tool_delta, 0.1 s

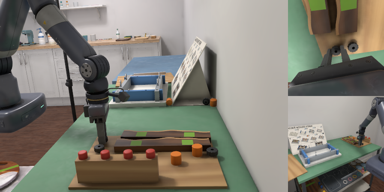R -154 351 755, 0 100 0, 4 0 -100, 29. Base. Camera 379, -2 28 96, 100 7 0

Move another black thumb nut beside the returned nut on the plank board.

R500500503500500500472 B500500500
